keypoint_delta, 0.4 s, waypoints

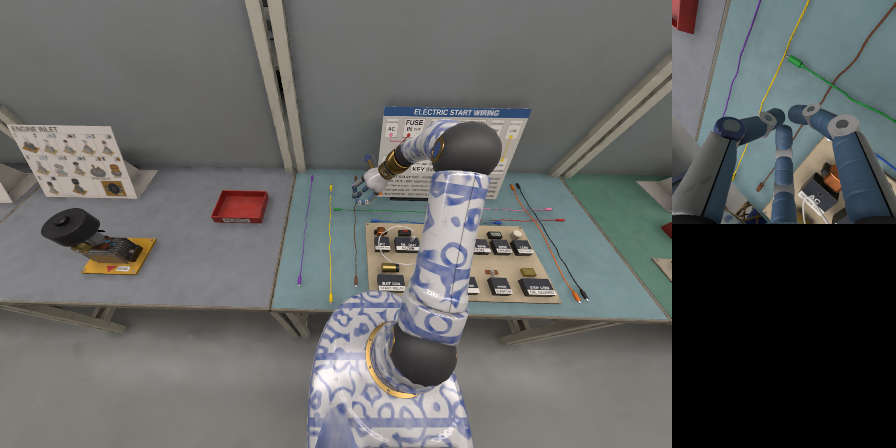R 79 634 570, -54 84 5, 83 55 -8, 8, tips 0 -8 146, 12 7 147, -12 7 146. Base. Head 0 55. Camera 770, 0 82 57, 100 0 0

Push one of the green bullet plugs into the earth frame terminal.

R498624541451444498434450501t500500500i500500500m500500500 B500500500
